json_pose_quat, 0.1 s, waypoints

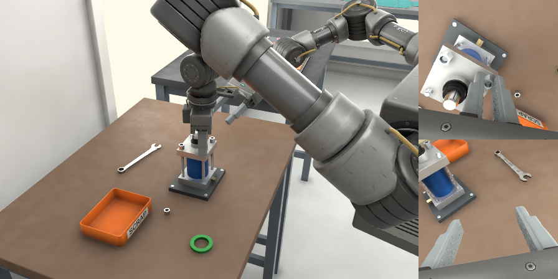R 616 -62 101, 22 83 -50, 97 -26 0, 70. L 514 150 131, 0 0 -100, -57 82 0, 12. Base. Camera -3 776 658, 53 -67 -53, -78 -62 0
{"right": {"position": [0.616, -0.062, 0.101], "rotation": [0.303, -0.687, -0.529, -0.395], "gripper": 0.070}, "left": {"position": [0.514, 0.150, 0.131], "rotation": [0.000, 0.301, -0.954, 0.000], "gripper": 0.012}, "base": [0.000, 0.000, 0.000]}

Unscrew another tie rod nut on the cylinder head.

{"right": {"rotation": [0.302, -0.684, -0.533, -0.397]}, "left": {"position": [0.513, 0.149, 0.131], "rotation": [0.001, 0.486, -0.874, 0.000], "gripper": 0.000}}
